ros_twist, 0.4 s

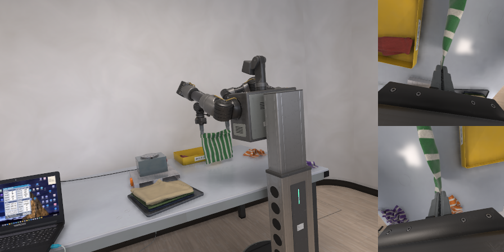R 578 -78 276, 0 0 -100, 100 0 0, 3. L 578 160 276, -1 0 -100, -100 0 1, 3. Base. Camera -990 898 545, 92 -37 -12, -38 -92 -11

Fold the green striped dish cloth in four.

right_twist: {linear: {x: -0.076, y: 0.001, z: -0.094}, angular: {x: 0.00, y: 0.00, z: 0.00}}
right_gripper: {position: 0.004}
left_twist: {linear: {x: -0.076, y: 0.002, z: -0.094}, angular: {x: 0.00, y: -0.01, z: 0.02}}
left_gripper: {position: 0.006}
cmd_vel: {linear: {x: 0.000, y: 0.000}, angular: {z: 0.000}}
